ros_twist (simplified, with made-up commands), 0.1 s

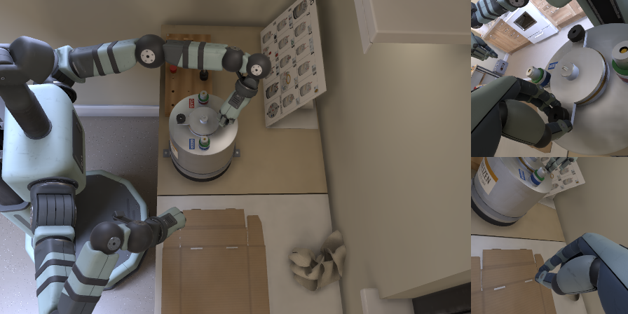R 360 -265 1048, 0 0 -100, 83 56 0, 0, tips 13 37 104, 14 46 105, 5 37 57, -8 35 50. L 556 49 1020, -1 1 -100, 72 70 0, 18, tips 18 -24 104, 20 -55 106, 6 -54 105, -8 -36 47. Base. Camera 372 -599 2264, 14 38 -91, 99 -14 9

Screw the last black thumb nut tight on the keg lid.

right_twist: {linear: {x: 0.000, y: 0.000, z: 0.000}, angular: {x: 0.00, y: 0.00, z: 0.00}}
right_gripper: {position: 0.000}
right_thumb: {thumb_x: 0.000, thumb_y: 0.000, thumb_z: 0.000}
right_index: {index_x: 0.000, index_y: 0.000, index_z: 0.000}
right_middle: {middle_x: 0.000, middle_y: 0.000, middle_z: 0.000}
right_ring: {ring_x: 0.000, ring_y: 0.000, ring_z: 0.000}
left_twist: {linear: {x: 0.007, y: -0.001, z: 0.001}, angular: {x: -0.01, y: -0.06, z: -0.31}}
left_gripper: {position: 0.002}
left_thumb: {thumb_x: 0.000, thumb_y: 0.000, thumb_z: 0.000}
left_index: {index_x: 0.000, index_y: 0.000, index_z: 0.000}
left_middle: {middle_x: 0.000, middle_y: 0.000, middle_z: 0.000}
left_ring: {ring_x: 0.000, ring_y: 0.000, ring_z: 0.000}
cmd_vel: {linear: {x: 0.000, y: 0.000}, angular: {z: 0.00}}
